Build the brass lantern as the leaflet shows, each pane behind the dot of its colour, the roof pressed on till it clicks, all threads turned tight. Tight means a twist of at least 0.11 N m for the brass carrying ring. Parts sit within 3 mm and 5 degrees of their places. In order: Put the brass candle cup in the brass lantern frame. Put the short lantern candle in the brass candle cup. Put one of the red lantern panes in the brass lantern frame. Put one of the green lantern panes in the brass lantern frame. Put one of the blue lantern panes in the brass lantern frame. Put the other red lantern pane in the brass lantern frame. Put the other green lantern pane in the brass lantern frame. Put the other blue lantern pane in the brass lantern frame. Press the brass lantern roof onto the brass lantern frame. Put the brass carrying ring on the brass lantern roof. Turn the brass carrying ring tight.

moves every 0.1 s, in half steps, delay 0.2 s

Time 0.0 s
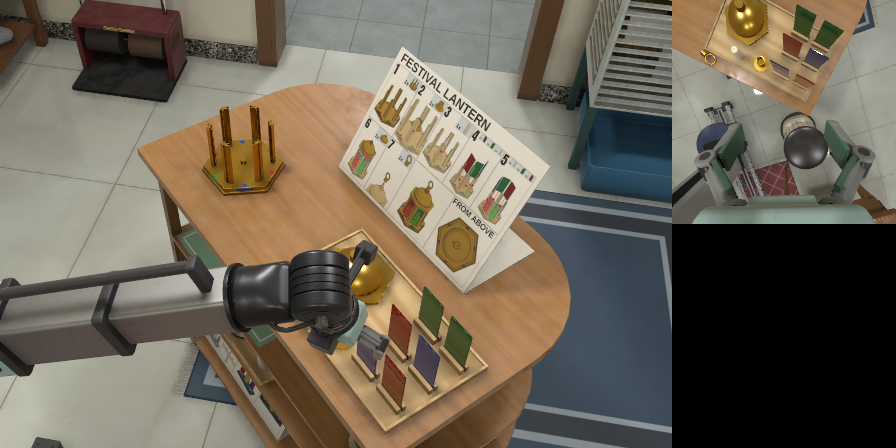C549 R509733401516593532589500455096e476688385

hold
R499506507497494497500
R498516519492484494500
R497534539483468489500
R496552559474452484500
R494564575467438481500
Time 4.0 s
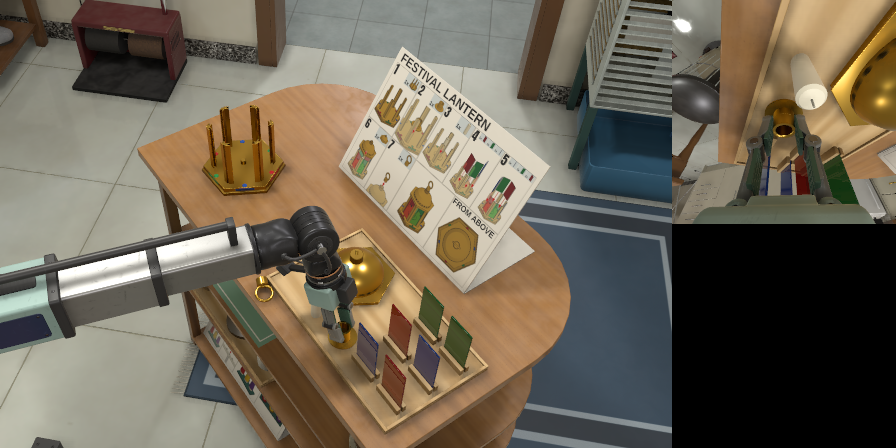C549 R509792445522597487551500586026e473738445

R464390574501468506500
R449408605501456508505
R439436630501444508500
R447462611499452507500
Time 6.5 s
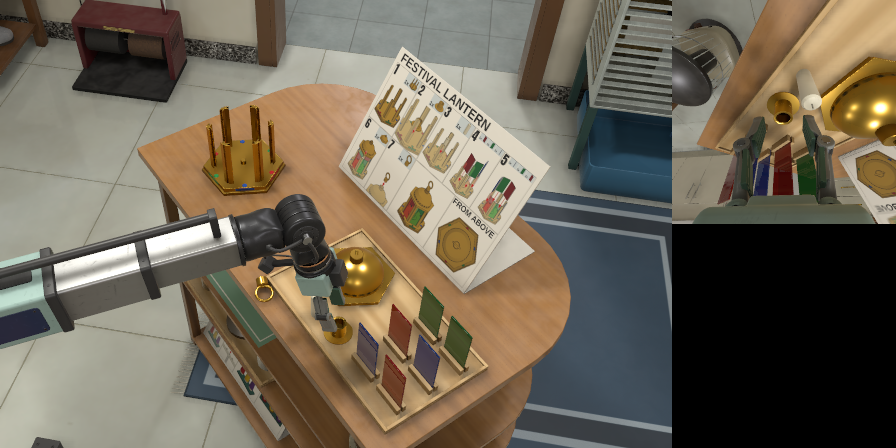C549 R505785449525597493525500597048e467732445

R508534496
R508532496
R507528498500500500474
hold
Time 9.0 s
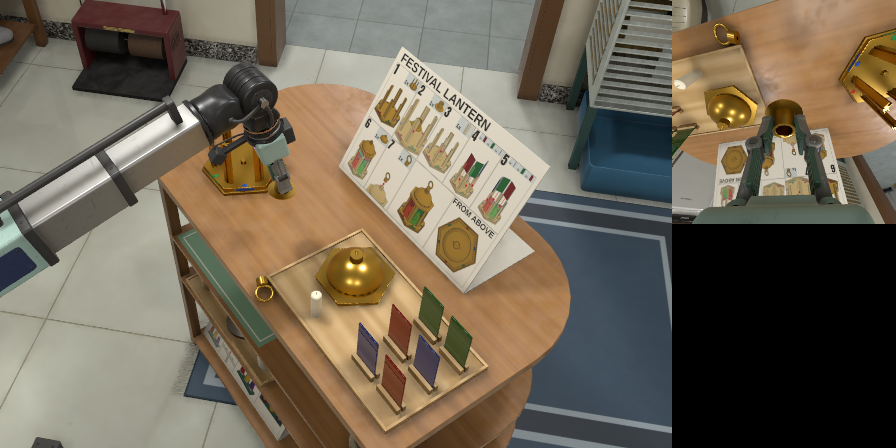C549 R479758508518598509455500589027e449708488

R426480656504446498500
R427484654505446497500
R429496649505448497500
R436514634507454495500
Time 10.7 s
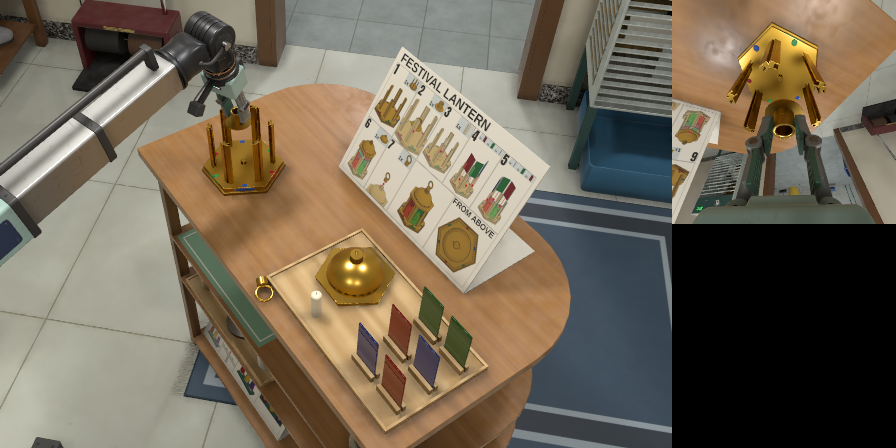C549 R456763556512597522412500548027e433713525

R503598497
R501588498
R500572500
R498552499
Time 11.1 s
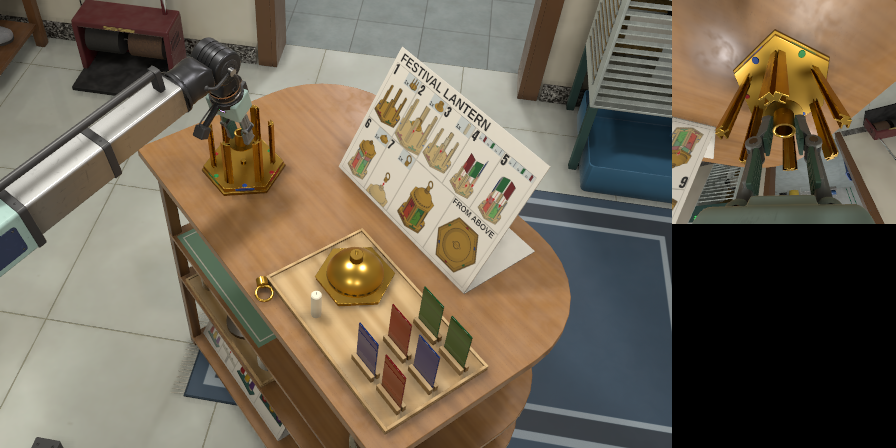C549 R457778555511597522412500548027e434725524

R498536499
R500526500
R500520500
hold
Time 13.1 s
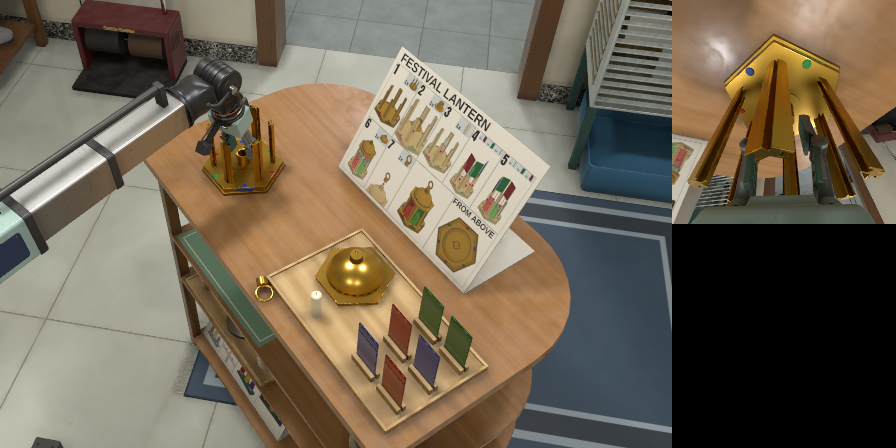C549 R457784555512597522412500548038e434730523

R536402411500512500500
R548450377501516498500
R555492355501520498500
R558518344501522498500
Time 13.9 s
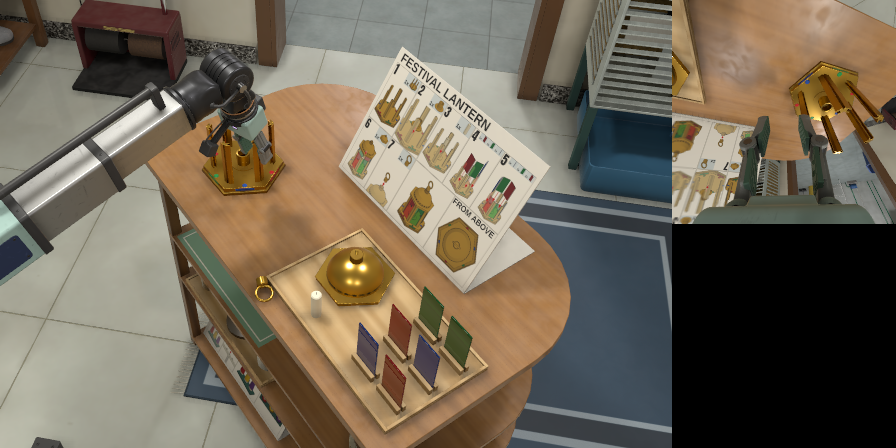C549 R468763524516596521420500560038e441713496

R560534343501522496500
R558532344501522498500
R558534344501522498500
R558534344503522497500
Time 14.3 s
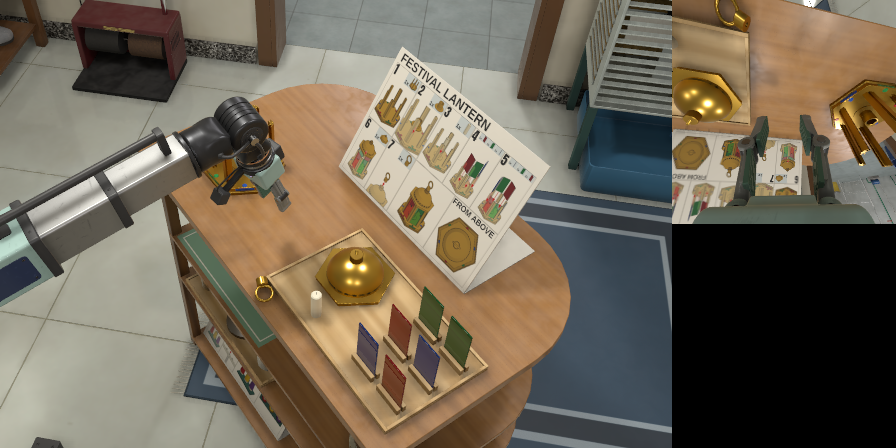C549 R478768499520596520428500569041e446718474

R559534347503520497500
R555530355503520497500
R546524378501516498500
R534520409500514497500
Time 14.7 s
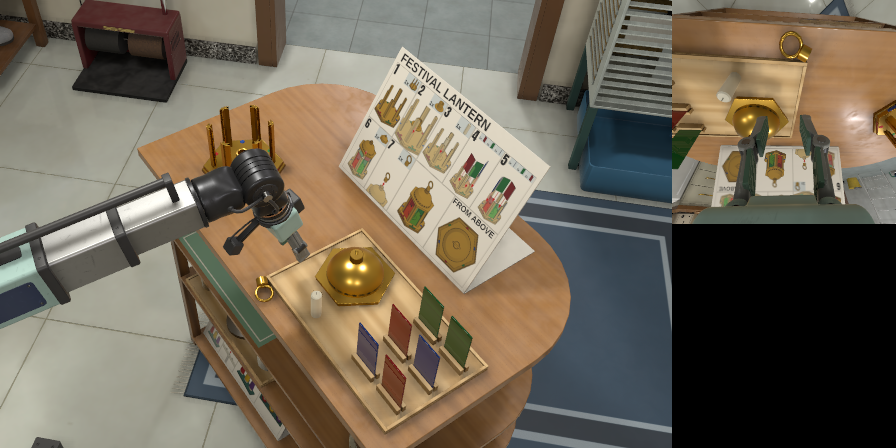C549 R488774473523595519437499578041e452723453

R520512447
R510506475
hold
R501500498500500500500
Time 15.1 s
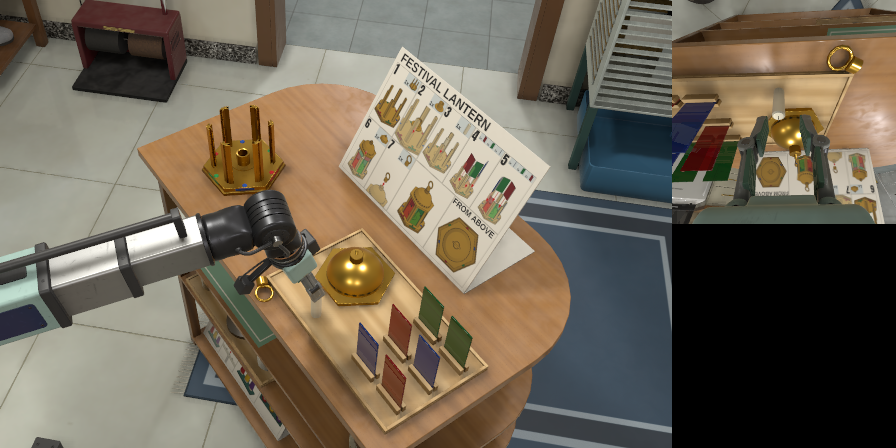C549 R495777457526595518443499582041e456726439

R500500500
hold
R502508501
R505520504
R508532506
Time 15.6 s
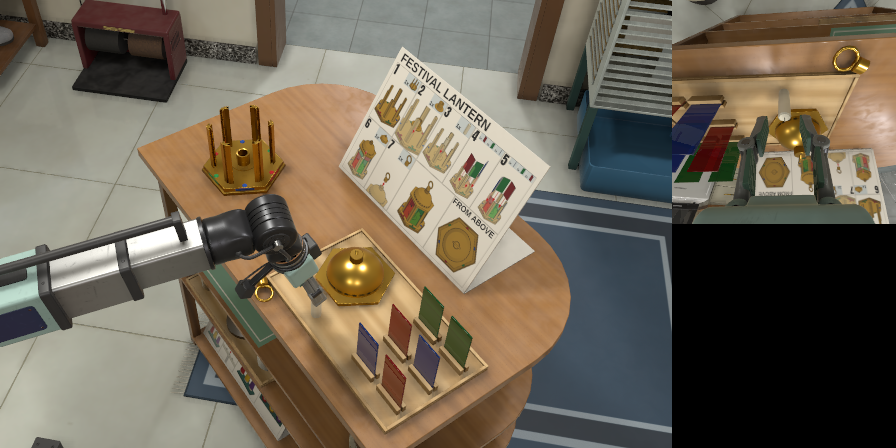C549 R495777456526595518444500583041e456726438

R511540509
R511540509
R509538508
R506528505500500500474
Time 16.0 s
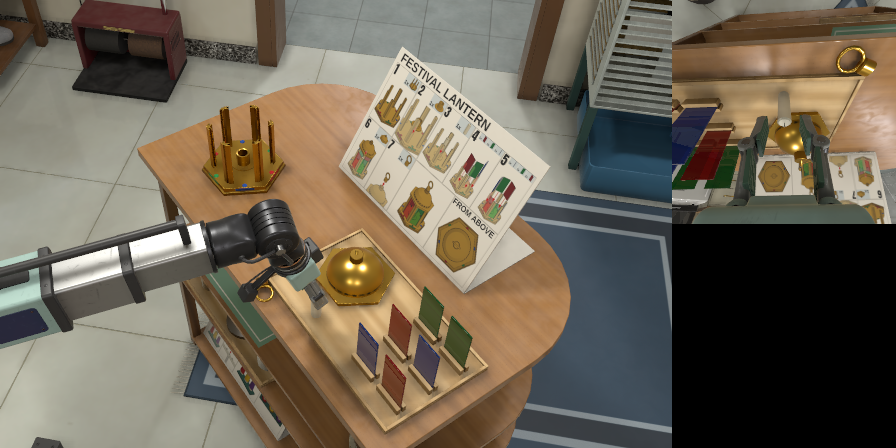C549 R496782456526595518444500583041e458730439

hold
R502508501
hold
hold
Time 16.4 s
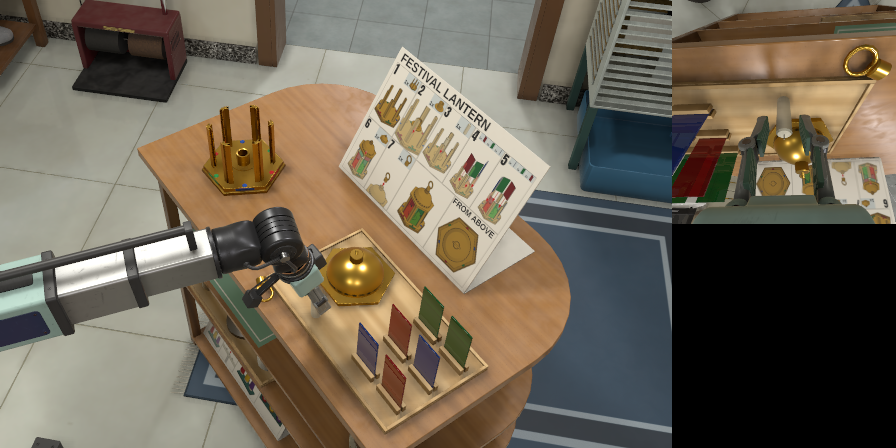C549 R497787457526595518444500583033e459734440

hold
R502490501500500500493
R500472503500500500504
R491452524
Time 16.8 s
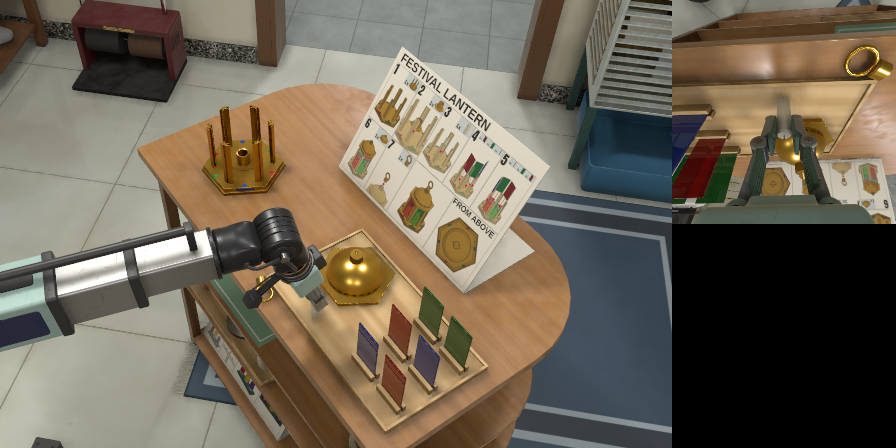C549 R497787457526595518444500583019e459734440

R476442558500498500500
R460440594
R452444618500496500500
R444448630500496500500
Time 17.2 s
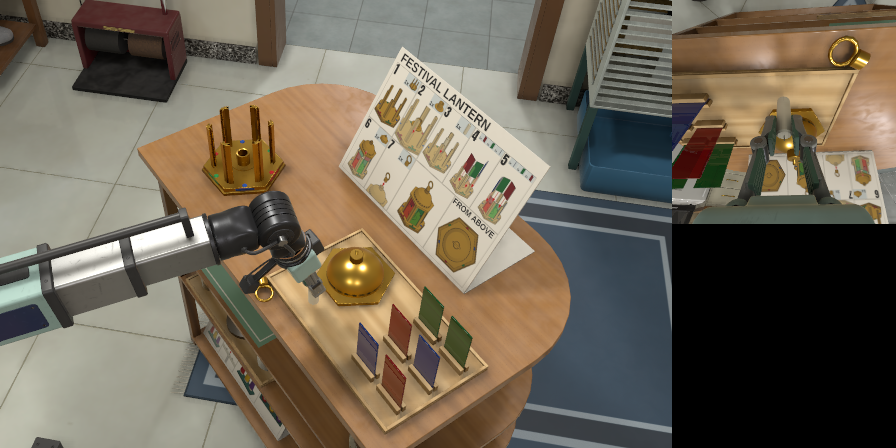C549 R495780463526595518443500582019e458729443

R442452636500496500500
R443452639500496500500
R443452639500494500500
R443452639
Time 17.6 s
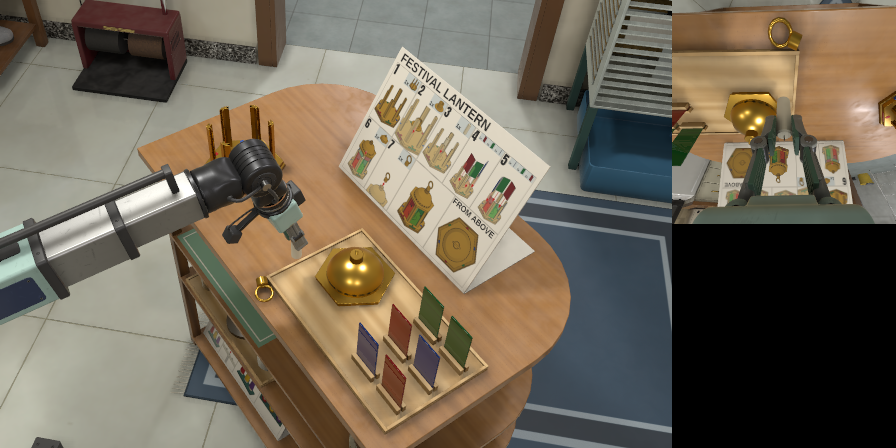C549 R487771484526595518442500581019e451722460

R441452640502494501500
R441452640
R441452637502496501500
R443452639502496501500
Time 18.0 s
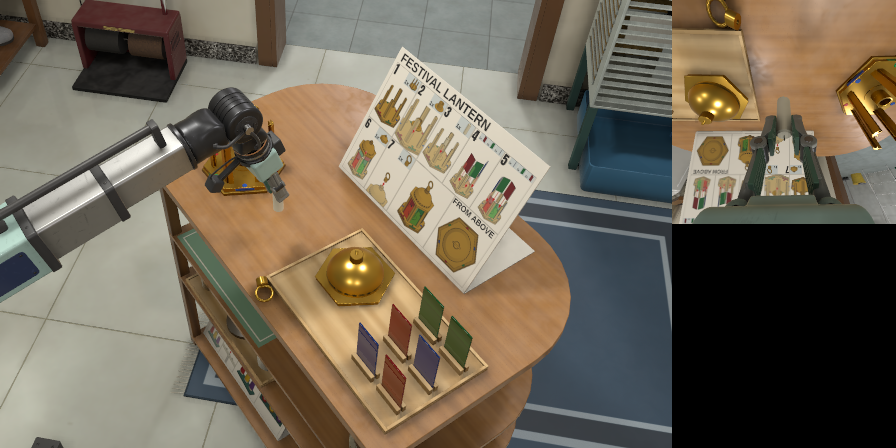C549 R477763506525595519440500580019e444715479

R441452637500494500500
R443452639
R441452640500496500500
R444462634502496501500
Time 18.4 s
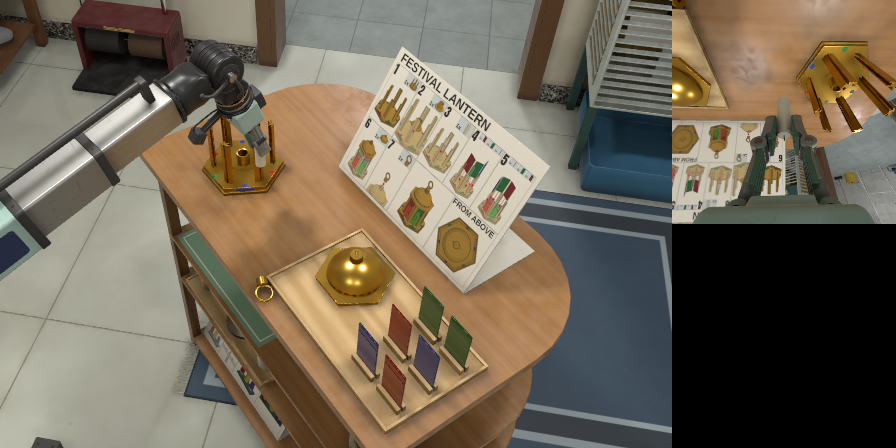C549 R468755529525595519438500578019e437708499

R447482624502496501500
R458508597
R475532560
R489538527
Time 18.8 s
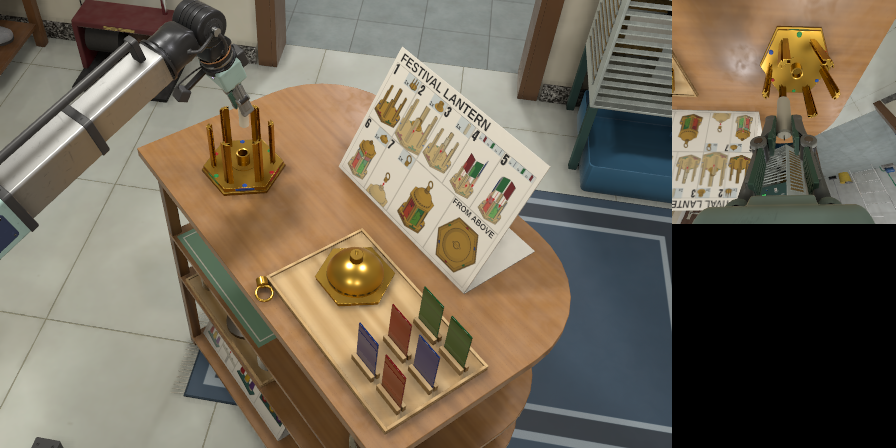C549 R459750550524595520436500577019e430702518

hold
R497512503501498498500
R499504502
hold
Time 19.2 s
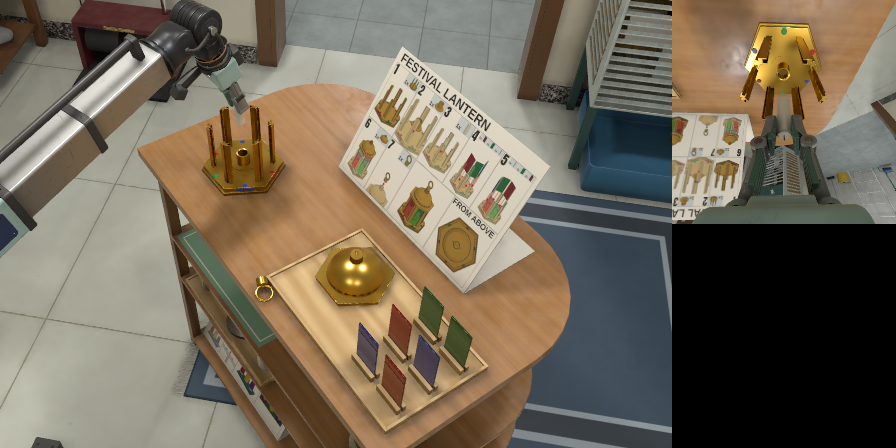C549 R456755555524595520436500577019e428706525

R500500500500500500500
R500504500
R501520498
R503542500499500502500
R503570500
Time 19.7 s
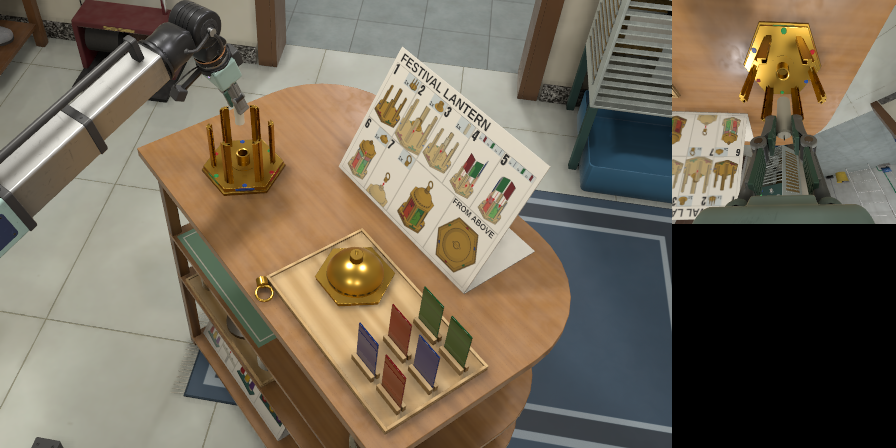C549 R456755556524595521435500576019e427707525

R503590500
R500594500
R500582500
R498560499
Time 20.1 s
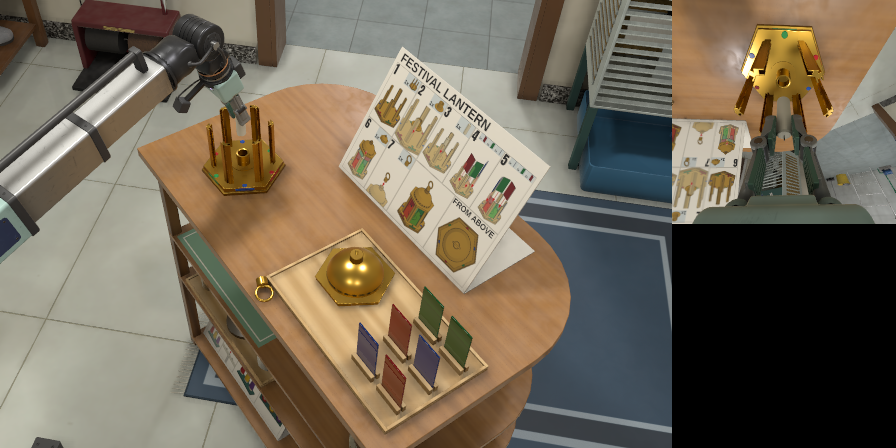C549 R457765555524595520435500576019e428715525

R500542500
R500530500
R500524500
R500522500
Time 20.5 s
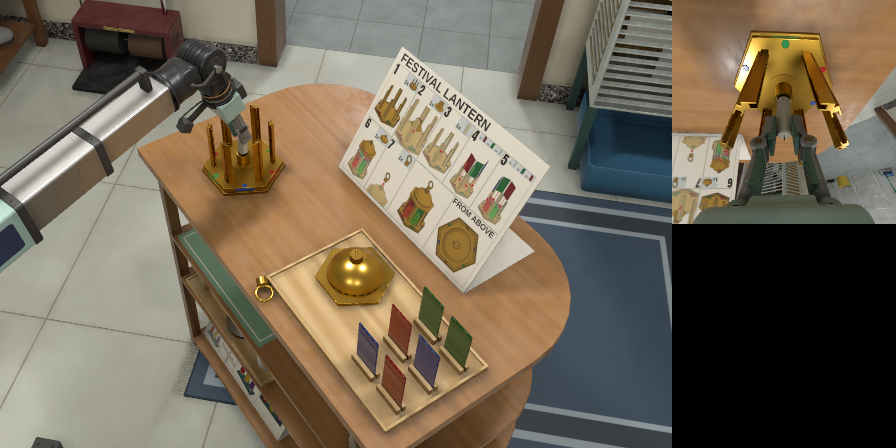C549 R457776555524595520435500576019e428725525

R500520500
R500514500
hold
hold
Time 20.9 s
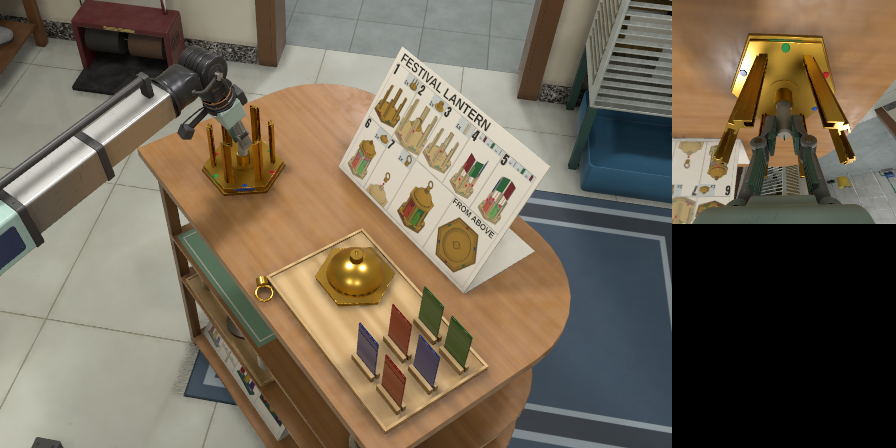C549 R457780555524595520435500576019e428728525

R500504500499500502511
hold
hold
hold
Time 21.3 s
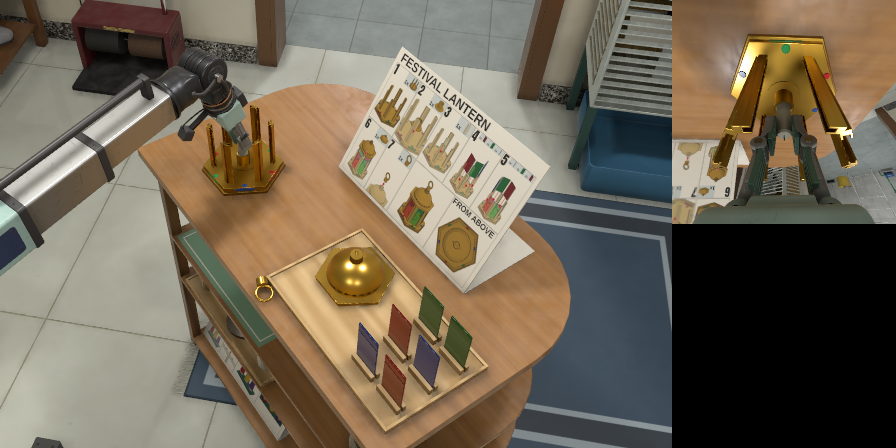C549 R457781555524595520435500576019e428729524

hold
R500498500
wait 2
R500478500
R501452498
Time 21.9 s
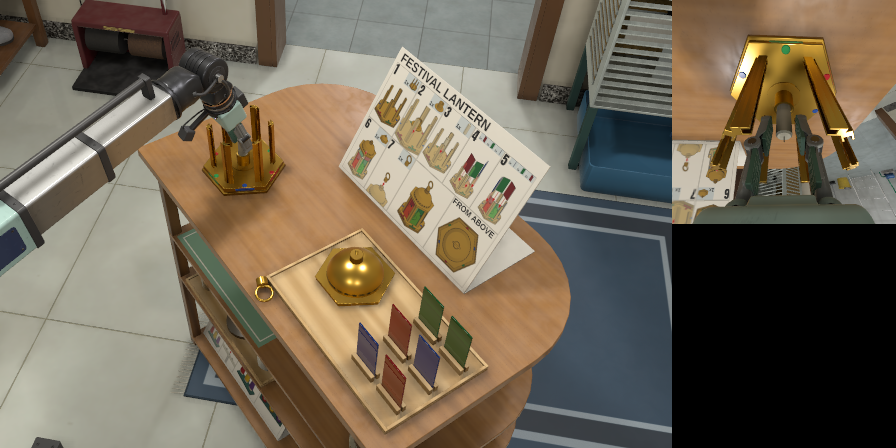C549 R457781555523595520435500576030e428729525

R504414495500502500500
R510386485500506500500
R528380459500518503500
R549396426498530506500
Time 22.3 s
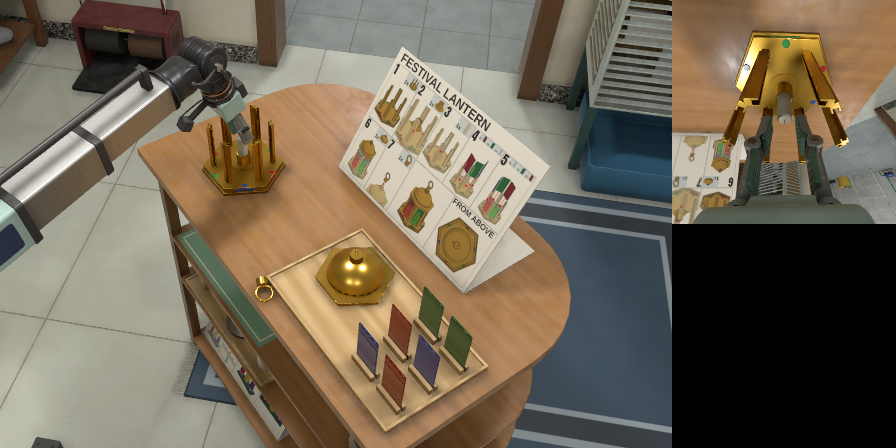C549 R457772555523595520436500577030e428723525

R568434396498544509500
R580470377497552510500
R588496368495556509500
R592510363495558506500
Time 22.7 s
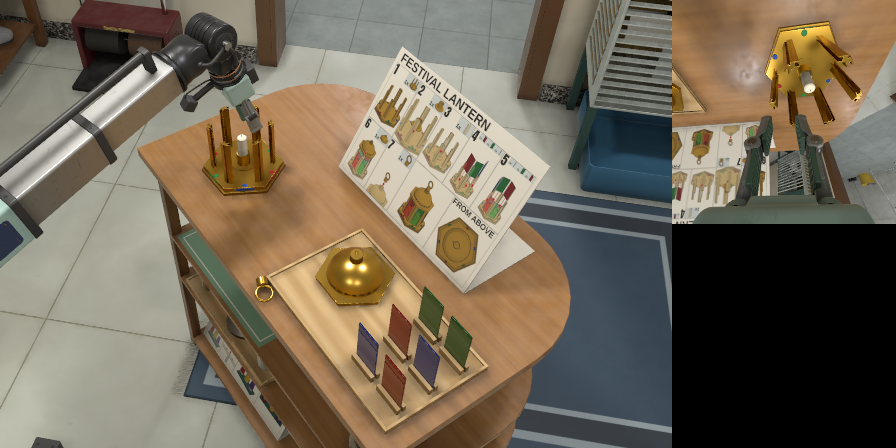C549 R465757543523596515450498587030e434708518

R592514363495558506500
R590516362495560503500
R590514362496560502500
R590514362494560501494
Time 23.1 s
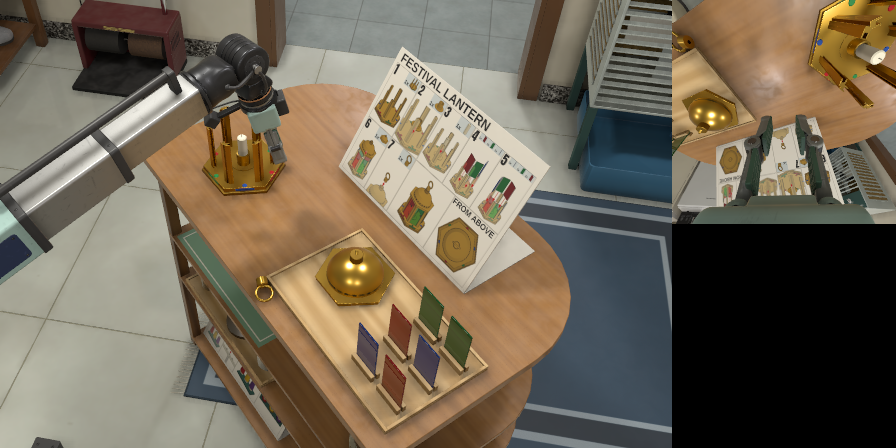C549 R480758521522597506480499598030e447708504

R590514362494558501500
R590514362496558499500
R592514363495558496500
R592514363494558495500
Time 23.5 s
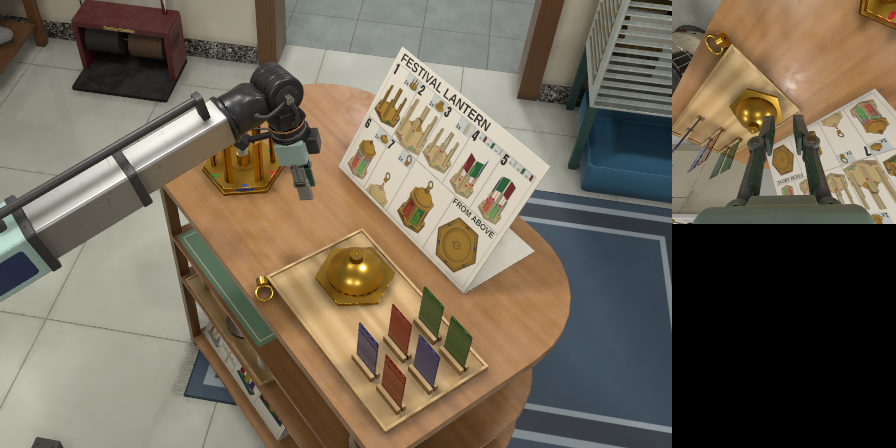C549 R495760499521598496514501599024e460709489

R592516363494558495500
R590516362495558493500
R590514362495558491500
R589512364493558489500
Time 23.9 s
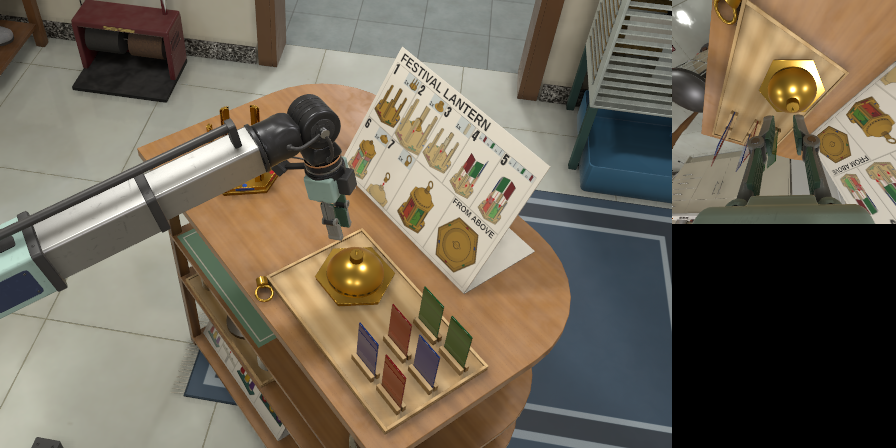C549 R510763477521597486545503589024e474712475

R589512366493556489500
R584514373494554488500
R570512394496544489500
R550508422496532492500
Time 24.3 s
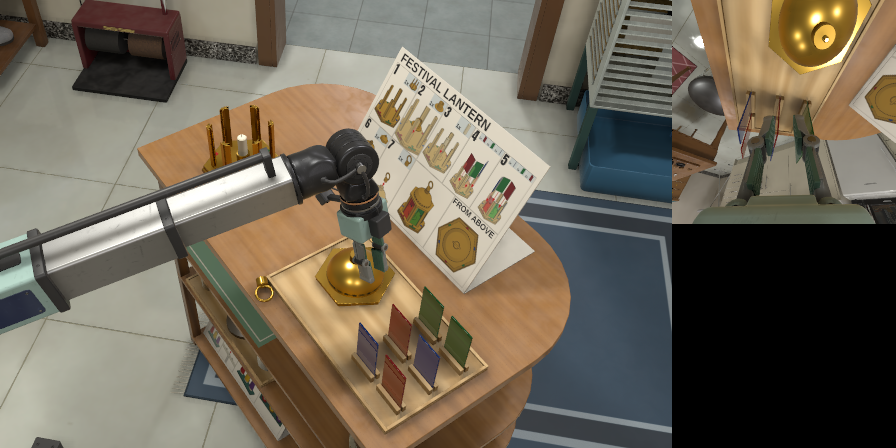C549 R524765455520595477571502570024e488714461

R529504454497520495500
hold
hold
hold
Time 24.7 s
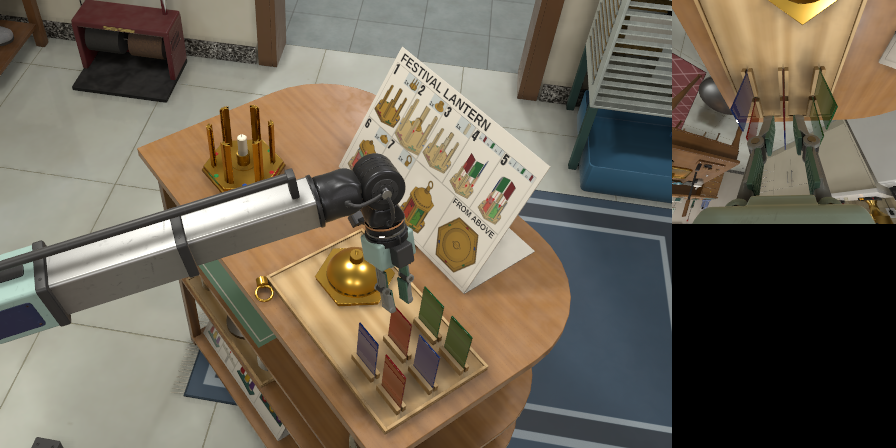C549 R532766442519594472583500556024e498716451

hold
R503512497
R506526492500498500500
R509536489
R510540488
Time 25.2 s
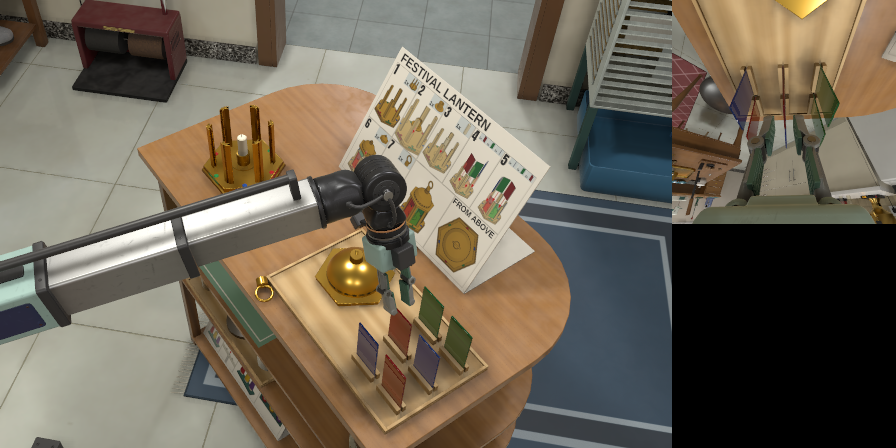C549 R533767442519594471583500555024e498717451

R507540488
R506534489502500501476
R503522493
hold
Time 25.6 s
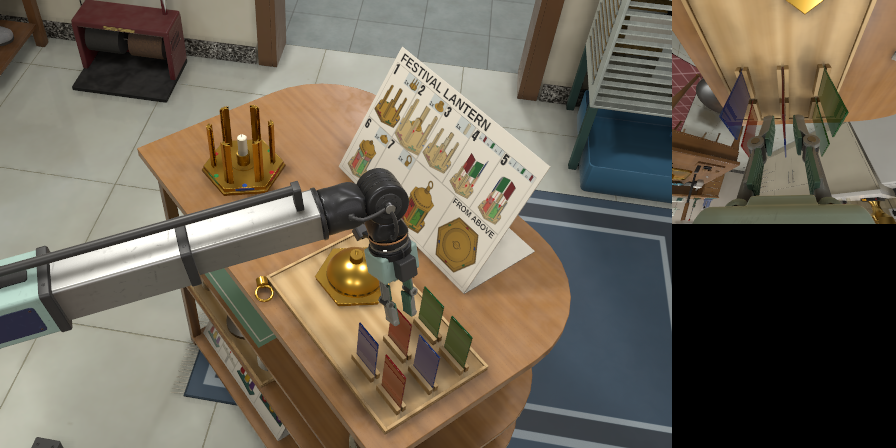C549 R534773440519594471583500556024e499722449

hold
hold
hold
R500500500
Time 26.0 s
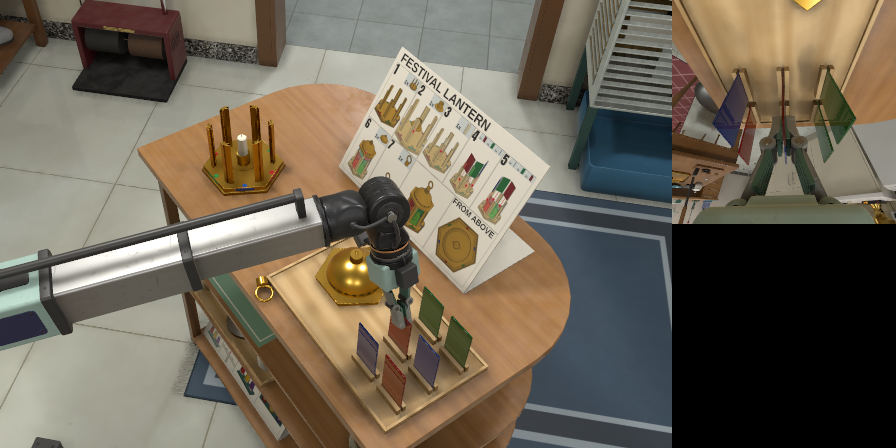C549 R535775439519594472583500556002e500724448

R500480500
R499454504500498500500
R488418521500488503500
R472398547502474507500
R451408584503456512500
R434430614506438515500
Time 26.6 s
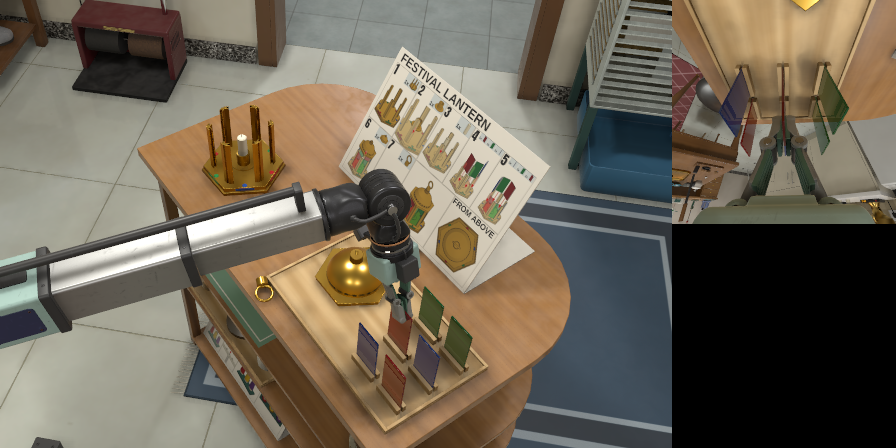C549 R534769440519594472582500557002e500719449

R422452635506428518500
R417462641507422516500
R415466644509420515500
R415466647510418513500
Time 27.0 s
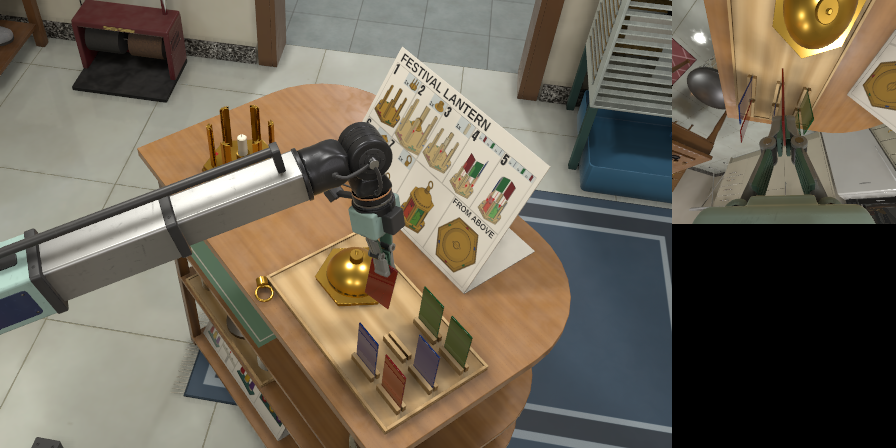C549 R525756456519596480561504579002e491707459

R415468647510418510500
R416468646509418508500
R415466644509418505500
R415466644510418500500
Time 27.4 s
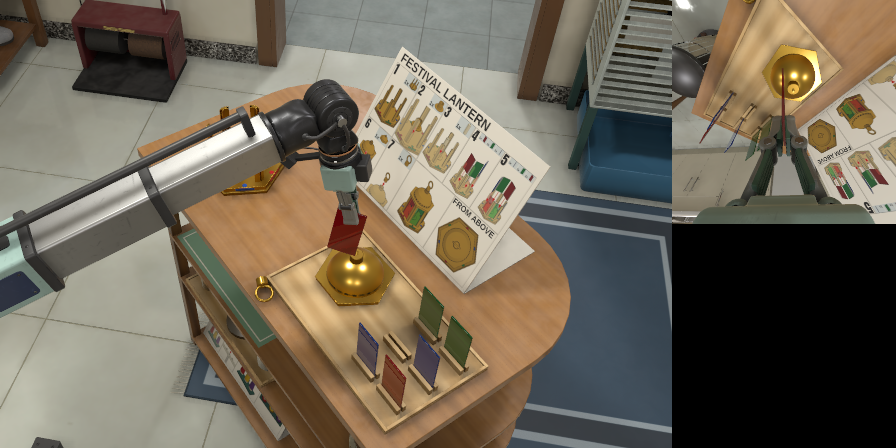C549 R511751479518598493520503598002e479701473

R415468647511418499500
R415466647511418496500
R415466647511420493500
R414466646510420490500
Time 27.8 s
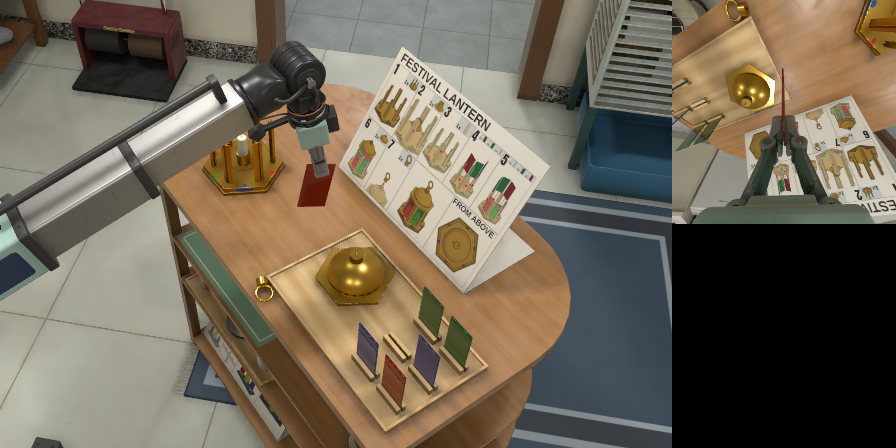C549 R497746503517598506474499596002e467696487

R414466646512420489500
R415468644511420486500
R420482638511424486500
R427500626510432485500
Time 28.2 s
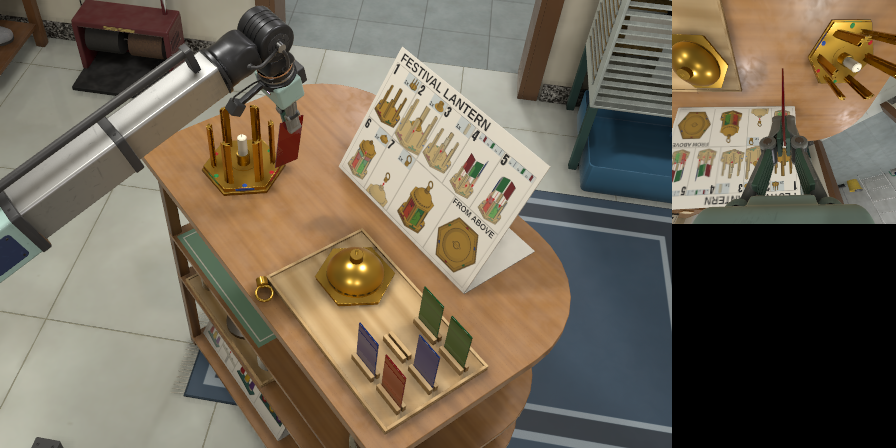C549 R483740527516597519434496575002e456692501

R450526588507452488500
R472542547
R489538517
hold
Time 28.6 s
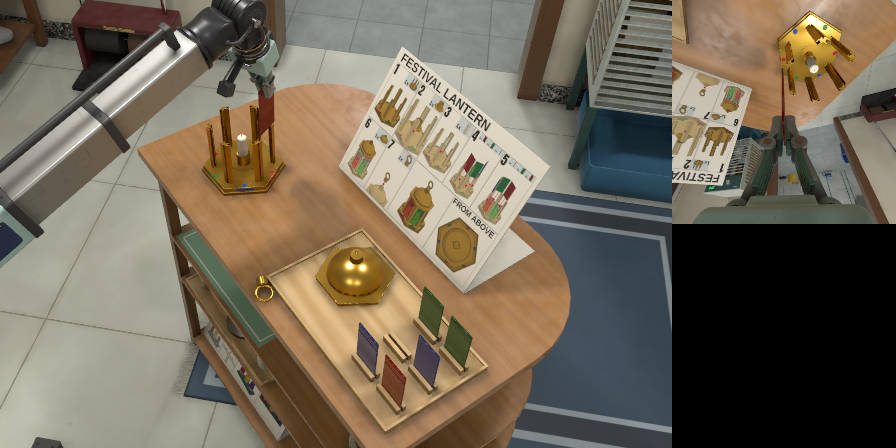C549 R471739548514595529410500544002e446692514

hold
hold
hold
R501504498503500500500
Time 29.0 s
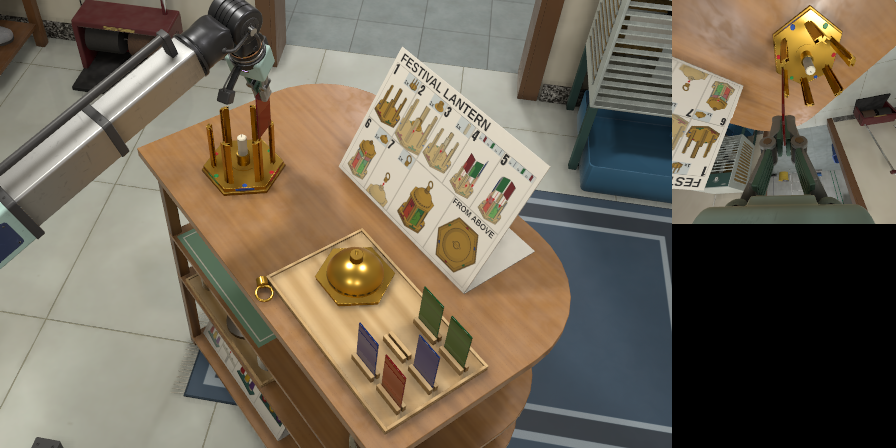C549 R470744550514594531408500540002e445697515

R500506500
R500514500
R500518500
hold
hold
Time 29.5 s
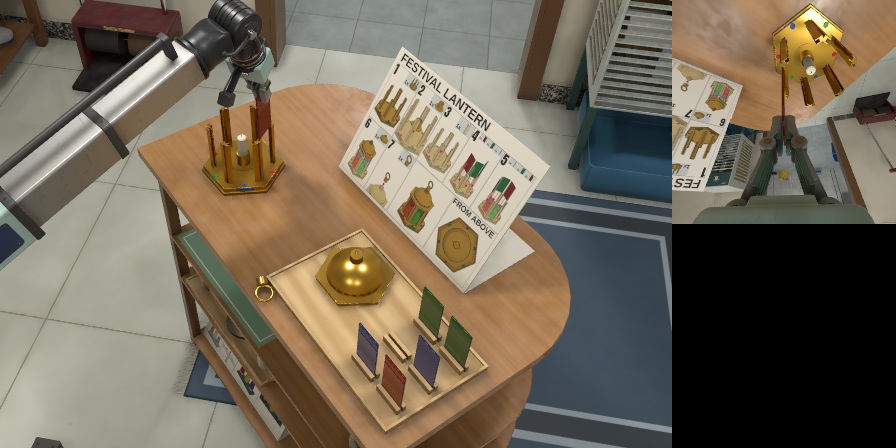C549 R470745550514594532408500540002e445698515

hold
hold
R500518500
R500536500
R500562500
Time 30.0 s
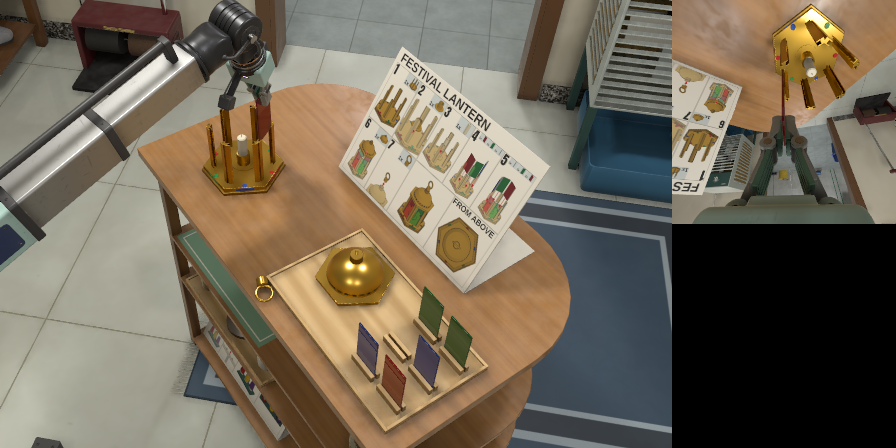C549 R470746550514594532408500540002e445699514

R500580500
R500592500
R500596500
R500584500
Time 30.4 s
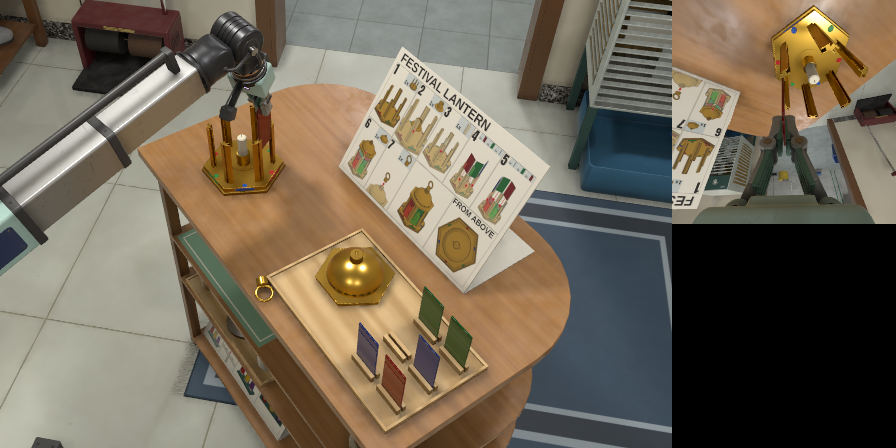C549 R470755550514594532408500540002e445707514

R500566500
R500548500
R500534500500500500510
hold
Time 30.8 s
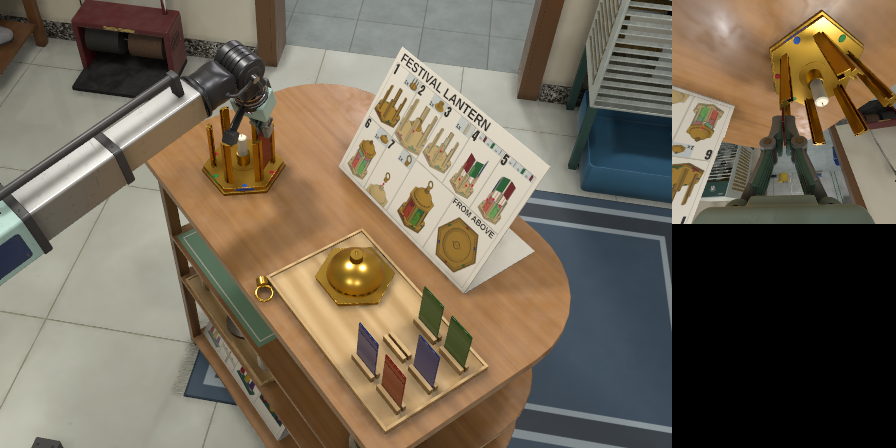C549 R470769550514594532408500540002e445719514

hold
hold
hold
hold
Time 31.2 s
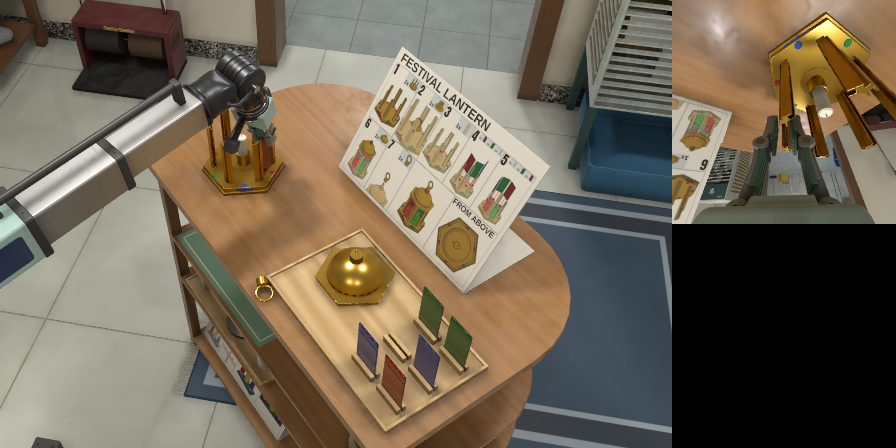C549 R470773550514594532408500540016e445723514

R500478500
R501452498
R504412495500502500500
R511386486500508503500
